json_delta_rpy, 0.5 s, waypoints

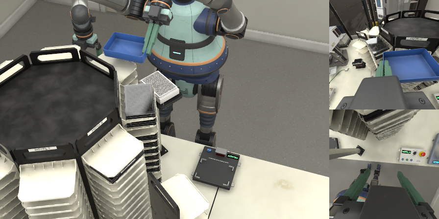R 484 -232 435, 0 0 -100, 0 -100 0, 80. L 617 74 681, 85 0 -53, -2 -100 -3, 2. Camera 1580 521 1555, -63 -26 -73, -34 94 -4

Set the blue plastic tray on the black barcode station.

{"right": {"position": {"x": 0.2, "y": -0.1, "z": -0.1}}, "left": {"position": {"x": -45.6, "y": 180.8, "z": -7.8}, "rotation": {"roll": -0.4, "pitch": -0.3, "yaw": 0.9}, "grip": 0.00}}
